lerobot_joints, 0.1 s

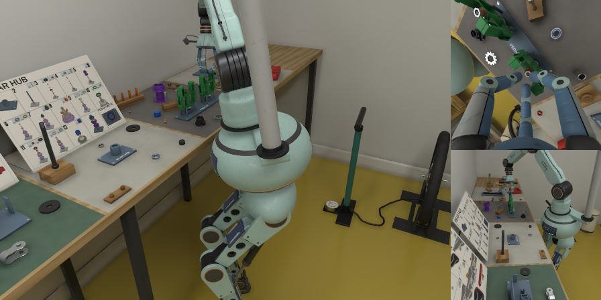R joints 84 36 90 16 70 13, 60 -476 949, 8 29 -95, -28 -91 -30, 15, tips 0 -16 146, 13 8 147, -13 8 146. Torso joints 250. Base. Camera 54 1052 1428, -3 -86 -50, -100 6 -4
{"j1.pos": 84.3, "j2.pos": 36.1, "j3.pos": 90.4, "j4.pos": 16.1, "j5.pos": 70.3, "j6.pos": 13.4, "grip.pos": 11, "thumb_x.pos": 0.0, "thumb_y.pos": -15.6, "thumb_z.pos": 146.5, "index_x.pos": 13.4, "index_y.pos": 7.8, "index_z.pos": 146.6, "middle_x.pos": -13.3, "middle_y.pos": 8.1, "middle_z.pos": 146.4, "t1.pos": 249.6, "forward.pos": 0.0, "left.pos": 0.0, "turn_left.pos": 0.0}

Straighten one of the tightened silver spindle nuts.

{"j1.pos": 84.3, "j2.pos": 39.4, "j3.pos": 88.9, "j4.pos": 16.8, "j5.pos": 70.7, "j6.pos": 12.4, "grip.pos": 11, "thumb_x.pos": 0.0, "thumb_y.pos": -16.1, "thumb_z.pos": 146.9, "index_x.pos": 14.1, "index_y.pos": 8.3, "index_z.pos": 146.4, "middle_x.pos": -14.1, "middle_y.pos": 8.0, "middle_z.pos": 146.9, "t1.pos": 249.6, "forward.pos": -0.1, "left.pos": -0.1, "turn_left.pos": 0.0}
